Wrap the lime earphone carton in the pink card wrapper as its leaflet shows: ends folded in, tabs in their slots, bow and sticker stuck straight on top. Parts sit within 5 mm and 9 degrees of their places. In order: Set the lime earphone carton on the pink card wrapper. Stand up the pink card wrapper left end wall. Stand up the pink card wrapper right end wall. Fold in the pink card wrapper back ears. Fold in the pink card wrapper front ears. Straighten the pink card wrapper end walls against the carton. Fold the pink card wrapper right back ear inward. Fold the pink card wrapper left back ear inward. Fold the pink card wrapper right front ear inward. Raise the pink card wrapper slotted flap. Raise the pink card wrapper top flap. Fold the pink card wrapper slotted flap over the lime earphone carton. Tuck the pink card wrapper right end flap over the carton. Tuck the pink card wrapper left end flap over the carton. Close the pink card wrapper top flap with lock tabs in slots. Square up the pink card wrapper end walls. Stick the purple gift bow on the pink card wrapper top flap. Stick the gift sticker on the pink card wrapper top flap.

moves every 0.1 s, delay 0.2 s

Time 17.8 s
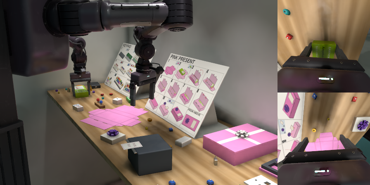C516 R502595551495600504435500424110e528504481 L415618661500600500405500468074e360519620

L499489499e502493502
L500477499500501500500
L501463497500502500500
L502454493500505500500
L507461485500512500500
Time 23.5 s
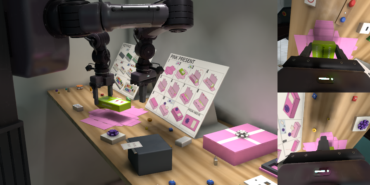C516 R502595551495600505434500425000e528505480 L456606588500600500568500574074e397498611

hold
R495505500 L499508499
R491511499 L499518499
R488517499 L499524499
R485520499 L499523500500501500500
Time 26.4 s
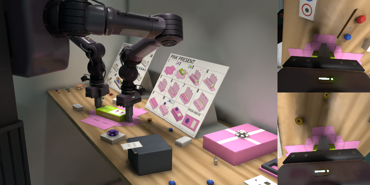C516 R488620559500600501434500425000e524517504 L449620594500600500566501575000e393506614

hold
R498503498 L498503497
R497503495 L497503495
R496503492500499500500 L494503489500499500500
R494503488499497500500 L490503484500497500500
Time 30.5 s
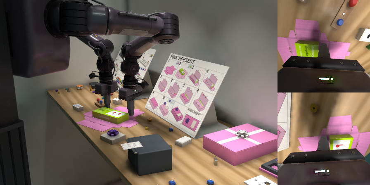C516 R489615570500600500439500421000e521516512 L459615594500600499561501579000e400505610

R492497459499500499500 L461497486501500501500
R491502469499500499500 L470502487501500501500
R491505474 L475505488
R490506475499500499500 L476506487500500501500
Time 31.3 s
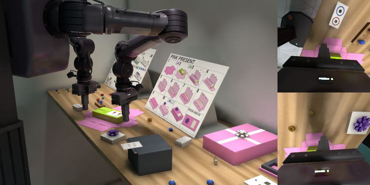C516 R484614543504600498439500421000e527514495 L434614582496600502561500579000e387502616

R499511501 L499512500
R499507500 L499508501
R499503499 L499503499
R498501499
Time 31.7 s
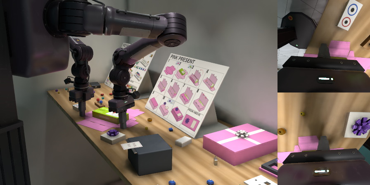C516 R482620540504600497439500421000e526517497 L432620579496600503561500579000e390506615

L499502499
hold
hold
R494501503 L500501498
R489501507 L501501497
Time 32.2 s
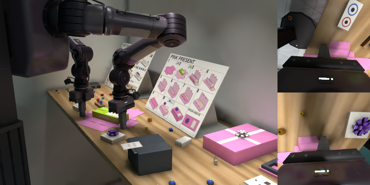C516 R482620540504600497439501421000e526517497 L432620579496600503561500579000e390507615

R489501508 L503501496
R491500506 L504500495
R494499504 L503499496
R495497504 L503497496
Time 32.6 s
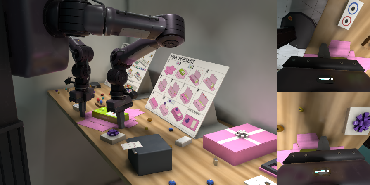C516 R480620542505600496439500421000e525518500 L432620579495600504561500579000e391507615

R494495504503500503500 L503495496497500497500
R494493504506500506500 L504493496495500494500
R493492504509500510500 L505492495492500490500
R493492505510500512500 L505492494490500487500
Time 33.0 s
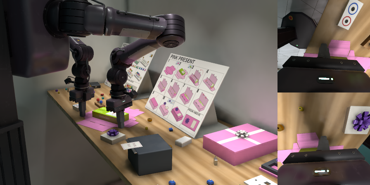C516 R479620542503600498439500421000e525518500 L432620579496600502561501579000e390507615

R493493505510500513500 L504493495489500487500
R492494506510500511500 L505494494490500489500
R488497509503500503500 L510498491498500497500e506500499
R485501511495500494500 L514502488505500506500
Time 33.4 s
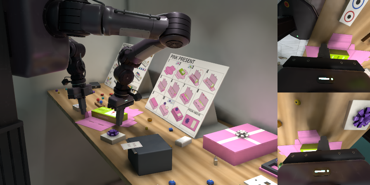C516 R477617544485598511439500421000e527516485 L435616577514598488561501579000e376506620

R487506512490500489500e493505567 L515506488509501511500
R490506510490500487500 L511506490510500512500
R497490502494500491500 L502490497507500508500
R506475495 L493475507503500503500
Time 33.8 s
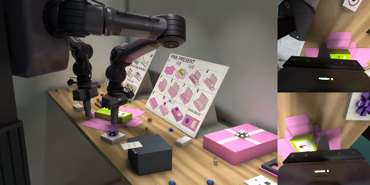C516 R471618549494600504439500421000e526518498 L441618572505600495562501579000e388507616

R524477500499500499500 L495477525502500501500
R539488509499500498500 L501488541e484484507
R539498514498500498500 L506498541501500501500e490491504
R530503514 L508503532501500501500
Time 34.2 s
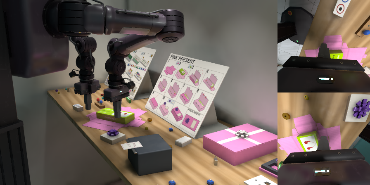C516 R478610550501600500439501421000e525514502 L440610579499600501561500579000e391502615

R523504513 L508504527501500501500
R522504513500500499500 L509504525501500501500
R522509517499500498500e496500516 L512509524501500501500
R520514520499500498500 L515515524502500501500
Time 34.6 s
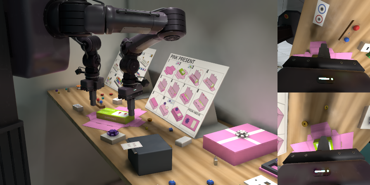C516 R491612557502600498439500421000e526512500 L443612594497600502561501579000e388500616

R512516515 L510517515
R504515504 L503515505
R499510499 L499510499
R498506499500500499500 L498506499
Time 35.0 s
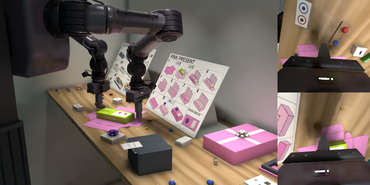C516 R498618564503600497439500421000e524514506 L448618602495600503561501579000e393504614

R498503499 L499503499
R499503499 L499502500
hold
hold
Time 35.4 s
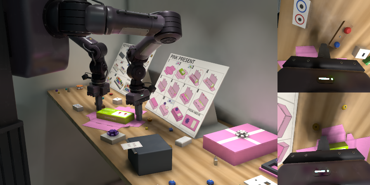C516 R498620563505600497439501421000e523515507 L448620602496600503561500579000e393506614

R499495499 L499495500
R498488498500500501500 L499489497500499500500
R493487494502497503500 L498490481499496499500e501494499
R487491489504493505500 L497495463498493498500
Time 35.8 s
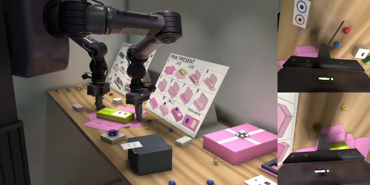C516 R498619563504600497439500421000e523515507 L448619602496600503561500579000e393506614

R486494486505491506500 L497498455498492497500
R487495487505492506500 L497500458498492497500
R490497494503495504500 L498504475
R493499500 L499507492
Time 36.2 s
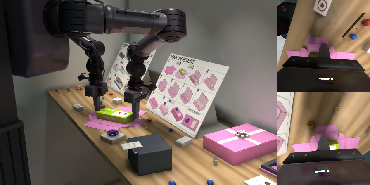C516 R494615558496600503447500415000e526513499 L448617587499600500553500585000e393506614

R495499503 L498509500500499500500
R495499503 L498507501
R496499501 L499503500
R497500500
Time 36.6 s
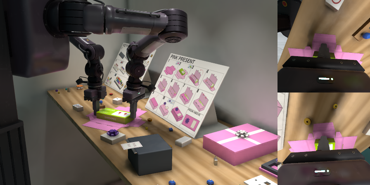C516 R491615558494600504450500414000e526514496 L448620583500600500550500587000e395509613

R497500501
R497500502
hold
R499499500
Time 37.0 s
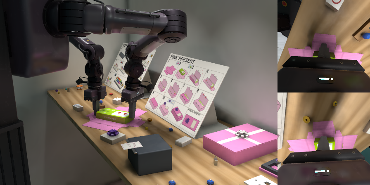C516 R490615559494600504450500414000e526514497 L448620583500600500550500587000e395509613

R502499498
R506500495499500499500
R506507494498500496500
R504513496497500494500
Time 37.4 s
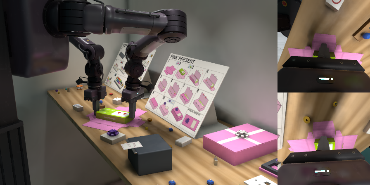C516 R491615558494600504450500414000e526514497 L448620583500600500550500587000e395509613

R501512498497500496500e497504514
R500509499e498501509
R499505500
hold
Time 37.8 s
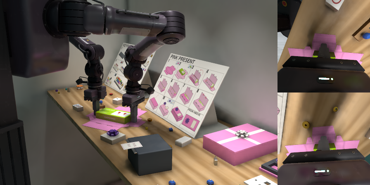C516 R493620557500600500450500414000e525515500 L448620583500600500550500587000e395509613

hold
R495503498500502500500 L497503502500502500500
R491503497500504500500 L495503504500504500500
R483503495500506501500 L492503508500507500500
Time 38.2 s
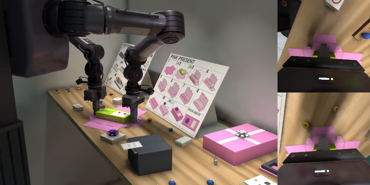C516 R493620557500600500449500414000e525515501 L448620583500600500550500587000e395509613

R479503494500509501500 L490503511500509500500
R480503494499509500500 L491503511500509500500
R484502495499506500500 L493502508500507500500
R490497497500503501500 L495497505
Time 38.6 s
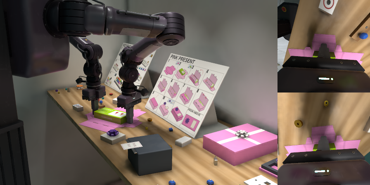C516 R487620555500600501440501420000e525516501 L446620585500600500559500581000e393508614

R498491499e500499498 L499491504e500491500
R517487506499499499500e501490501 L510486512500499500500
R532488512498498497500 L520486522500498500500
R533493517498498497500 L526492522
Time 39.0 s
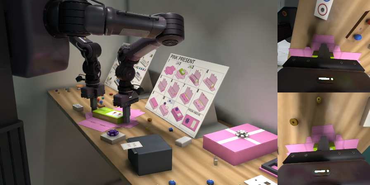C516 R486618555500600500437500422000e525517502 L445618588500600499563500578000e391506615

R525499516498499498500 L527500514
R514504510 L527504497499500499500
R503507502 L525505481498500497500
R498507499 L515507480498500497500
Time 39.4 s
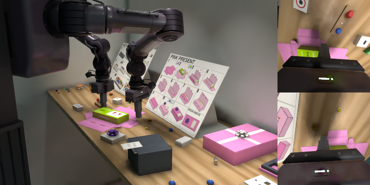C516 R499616562504600497439500421000e524513504 L457616596500600499561501579000e395504613

R499506499 L504508488499500497500
R499506500 L499508496
R498506500 L498508500
L499505500
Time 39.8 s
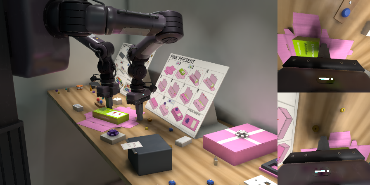C516 R499620562504600497439500421000e524515506 L463620590504600497561500579000e400509610

R499502499
L499504500
hold
hold
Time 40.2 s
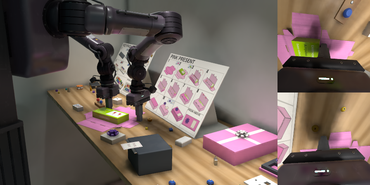C516 R499620562504600498439501421000e524516506 L463620590504600497561500579000e400510610

R496501502
R494501504500501500500
R492501505
R492500505
R494499504
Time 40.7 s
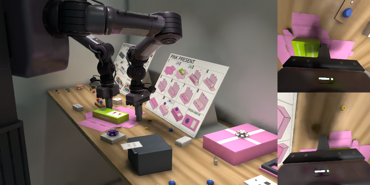C516 R498620563504600497438501422000e523516506 L463620590504600497561500579000e401510610

R495497503
R494495504502500503500
R494493504505500506500
R493492505508500509500
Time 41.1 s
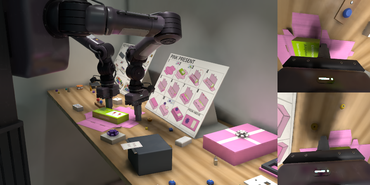C516 R497620563505600497438500422000e523516507 L463620590503600497561500579000e401510610

R492493506510500512500
R491494507511499513500
R492494506510500511500
R490497509503500503500e500498503
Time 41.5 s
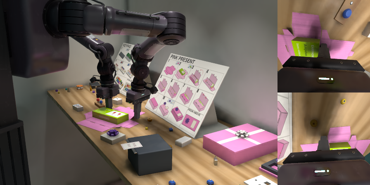C516 R495617565490599508438500422000e526516499 L462620590504600497561500579000e401510610

R486500512495500494500 Le503499498
R485505513490500488500
R488505510489500487500 L499503499
R497491502493500492500 L500497499
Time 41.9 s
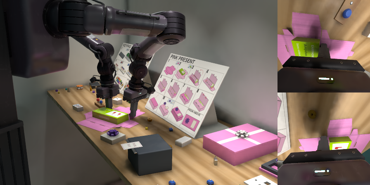C516 R490617569490599508438500422000e525515500 L462620590503600497561500579000e401509609

R504476496 L499490501500501500500
R496481500502500502500 L489487511502501502500
R485495508504500504500 L477489521503500504500
R486513508 L469495527504500505500
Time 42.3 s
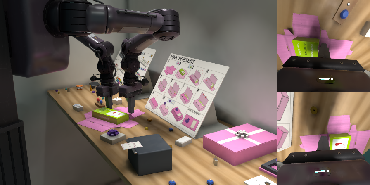C516 R489612570499600501438500422000e522514511 L462618591503600497562500578000e401507610

R492523506 L468502524504500505500
R496522502 L480508514
R499514500 L494511503
R500507499 L499510499
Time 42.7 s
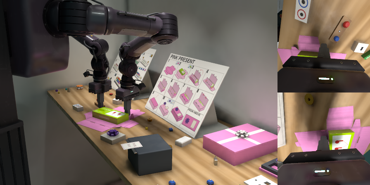C516 R484618573496600503438500422000e521517512 L449617601496600502562501579000e394504613

L500507499
L500504500
hold
hold
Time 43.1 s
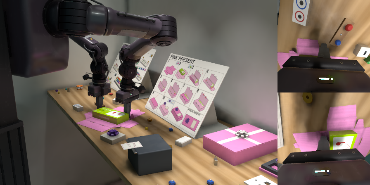C516 R484620573496600504438500422000e520518513 L449620601496600503562501579000e394507613

L502502499
L504501497
L506501496
L504500496
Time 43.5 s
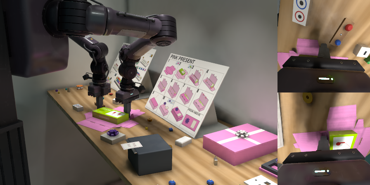C516 R484620573496600503438500422000e520519513 L449620601495600503562501579000e395507613

L504499496
L503497496500501499500
L504495496498501497500e497496502
L504493496495500495500e490495506
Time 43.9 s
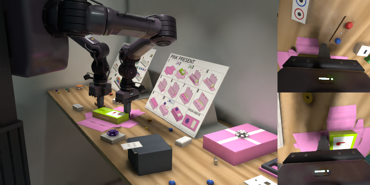C516 R484620573496600503438500422000e520519513 L450620600495600503562501579000e396507612

L505493495492500491500e479498511
L505493495490500488500e471500515
L506494494489500487500
L506494494491500489500
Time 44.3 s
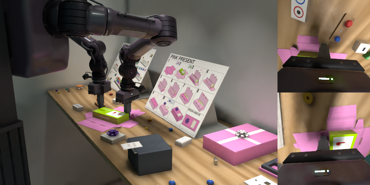C516 R485620573496600503438500422000e520519513 L452618599505600496562500578000e391505615

L510496491498500497500
L513501487505500506500
L514506486509500512500
R499500499 L512505489511500512500
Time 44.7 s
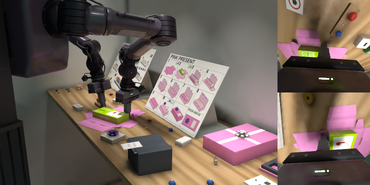C516 R485620573497600503438500422000e520519513 L455616596514598488562500578000e383506618

R498483499 L503490497507500507500
R498466496e505482494 L493475502
R498468481500500499500e508482484 L486474489500500499500
R499483464499500498500 L485483472498500498500e493489504
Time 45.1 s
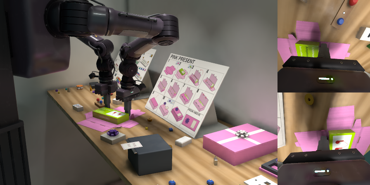C516 R485615573496600503438500422000e521517513 L459615594500600499562500578000e399506611

R500497460498501498500 L487491468498500498500
R500504464497500497500 L488497473
R499507466496500497500 L487501476499500499500
R497507468497500497500 L486501477
